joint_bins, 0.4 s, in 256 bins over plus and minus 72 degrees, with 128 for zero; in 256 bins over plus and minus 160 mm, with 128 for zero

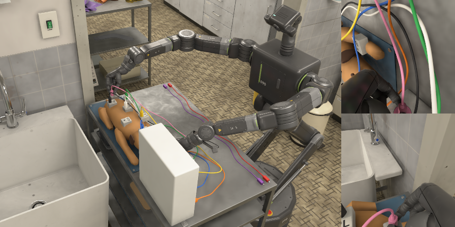R joints 96 55 -95 54 -94 42 -120, 695 -492 102, 35 42 -84, 70 -71 -5, 0, tips 19 37 124, 16 59 125, 7 45 63, -10 43 56, -22 41 51. L joints 103 14 -120 63 85 -21 -61, 733 50 54, 86 18 -48, 5 90 43, 0, tips 14 -36 123, 17 -58 125, 7 -45 62, -10 -43 56, -22 -42 51. Torso joints 240. Base. Camera 1388 915 1141, -48 -64 -60, -81 58 4

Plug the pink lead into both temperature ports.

128 128 128 128 128 128 128 0 129 128 128 127 129 129 128 128 128 128 128 128 128 128 128 128 128 129 127 129 128 126 0 128 128 128 128 128 128 128 128 128 128 128 128 128 128 128 128 128 128 128
